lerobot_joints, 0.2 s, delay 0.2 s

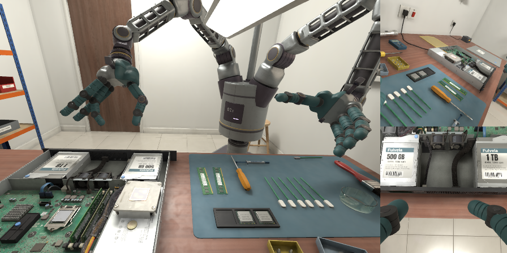R joints -14 60 -25 65 40 41 18, 985 -44 146, 37 41 -84, 72 -69 -2, 99, tips 0 -74 232, 37 162 209, 0 53 234, -37 162 209. L joints 62 34 0 129 103 77 -71, 591 504 207, 97 -23 -7, -18 -91 38, 202, tips 0 120 232, 37 -117 234, 0 -117 234, -37 -117 234. Torso joints 33. Camera 1247 566 358, -69 -62 -36, -68 73 4
{"right_j1.pos": -13.8, "right_j2.pos": 59.9, "right_j3.pos": -24.9, "right_j4.pos": 64.8, "right_j5.pos": 40.1, "right_j6.pos": 40.9, "right_j7.pos": 17.9, "right_grip.pos": 49, "right_thumb_x.pos": 0.0, "right_thumb_y.pos": -73.9, "right_thumb_z.pos": 232.2, "right_index_x.pos": 36.8, "right_index_y.pos": 161.5, "right_index_z.pos": 209.2, "right_middle_x.pos": 0.0, "right_middle_y.pos": 52.9, "right_middle_z.pos": 234.5, "right_ring_x.pos": -36.8, "right_ring_y.pos": 161.5, "right_ring_z.pos": 209.2, "left_j1.pos": 62.5, "left_j2.pos": 34.1, "left_j3.pos": 0.0, "left_j4.pos": 128.6, "left_j5.pos": 103.3, "left_j6.pos": 77.3, "left_j7.pos": -70.5, "left_grip.pos": 100, "left_thumb_x.pos": 0.0, "left_thumb_y.pos": 119.6, "left_thumb_z.pos": 231.8, "left_index_x.pos": 36.8, "left_index_y.pos": -116.9, "left_index_z.pos": 234.5, "left_middle_x.pos": 0.0, "left_middle_y.pos": -116.9, "left_middle_z.pos": 234.5, "left_ring_x.pos": -36.8, "left_ring_y.pos": -116.9, "left_ring_z.pos": 234.5, "t1.pos": 32.6}

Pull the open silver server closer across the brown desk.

{"right_j1.pos": -20.2, "right_j2.pos": 72.3, "right_j3.pos": -34.8, "right_j4.pos": 49.2, "right_j5.pos": 34.3, "right_j6.pos": 43.9, "right_j7.pos": 34.6, "right_grip.pos": 32, "right_thumb_x.pos": 0.0, "right_thumb_y.pos": -56.4, "right_thumb_z.pos": 232.2, "right_index_x.pos": 36.9, "right_index_y.pos": 164.5, "right_index_z.pos": 206.9, "right_middle_x.pos": 0.0, "right_middle_y.pos": 33.7, "right_middle_z.pos": 234.5, "right_ring_x.pos": -36.9, "right_ring_y.pos": 164.5, "right_ring_z.pos": 206.9, "left_j1.pos": 62.5, "left_j2.pos": 34.1, "left_j3.pos": 0.0, "left_j4.pos": 128.5, "left_j5.pos": 103.1, "left_j6.pos": 77.4, "left_j7.pos": -70.4, "left_grip.pos": 100, "left_thumb_x.pos": 0.0, "left_thumb_y.pos": 119.6, "left_thumb_z.pos": 231.8, "left_index_x.pos": 36.8, "left_index_y.pos": -116.9, "left_index_z.pos": 234.5, "left_middle_x.pos": 0.0, "left_middle_y.pos": -116.9, "left_middle_z.pos": 234.5, "left_ring_x.pos": -36.8, "left_ring_y.pos": -116.9, "left_ring_z.pos": 234.5, "t1.pos": 32.5}
